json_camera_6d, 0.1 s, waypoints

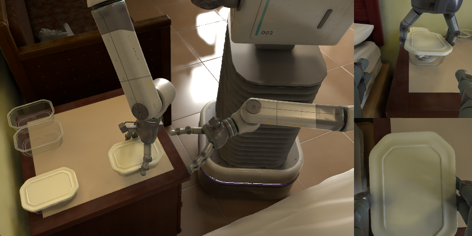R -124 113 977, -32 74 60, -39 -67 63, 109, tips 0 -65 146, 12 63 147, -12 60 146. L 17 98 987, -91 42 -8, -37 -68 63, 126, tips 0 75 146, 12 -74 146, -12 -74 146. Camera 1424, 1 -68 -73
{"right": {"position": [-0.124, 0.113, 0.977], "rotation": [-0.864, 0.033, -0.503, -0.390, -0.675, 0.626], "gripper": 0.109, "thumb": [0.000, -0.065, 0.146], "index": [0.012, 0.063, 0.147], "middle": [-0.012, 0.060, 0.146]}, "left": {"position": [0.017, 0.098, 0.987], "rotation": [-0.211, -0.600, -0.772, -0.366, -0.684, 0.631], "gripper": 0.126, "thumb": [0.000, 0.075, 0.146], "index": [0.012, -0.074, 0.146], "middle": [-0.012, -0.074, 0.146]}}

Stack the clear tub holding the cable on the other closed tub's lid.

{"right": {"position": [-0.163, 0.101, 0.943], "rotation": [-0.868, 0.038, -0.496, -0.389, -0.673, 0.629], "gripper": 0.095, "thumb": [0.000, -0.056, 0.148], "index": [0.012, 0.055, 0.148], "middle": [-0.012, 0.052, 0.148]}, "left": {"position": [0.017, 0.098, 0.987], "rotation": [-0.201, -0.605, -0.770, -0.362, -0.685, 0.632], "gripper": 0.126, "thumb": [0.000, 0.075, 0.146], "index": [0.012, -0.074, 0.146], "middle": [-0.012, -0.073, 0.146]}}
